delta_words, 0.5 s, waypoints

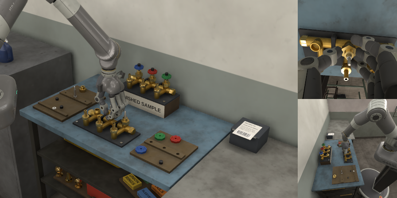R -145 846 1439, 0 100 0, 82 0 -57, 26, tips 0 -23 175, 30 15 176, 0 27 179, -30 14 176. Base. Camera 917, 1 48 88, 100 -2 0

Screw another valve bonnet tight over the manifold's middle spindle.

R right 3 up 1 away 1 cw 59 close 15t500511496i500500500m500485496r500500500 B500500500
